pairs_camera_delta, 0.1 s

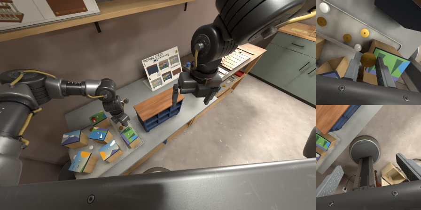R 120 -11 401, 0 59 81, 100 -6 5, 110. L -215 115 689, 0 58 81, 80 49 -35, 31. Base. Camera 796, 0 -59 -81

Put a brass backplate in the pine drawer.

R: position x=+0 y=+0 z=+0 | L: position x=+24 y=+37 z=-31 rotation rx=-0.5 ry=-1.3 rz=-1.7 grip=-30
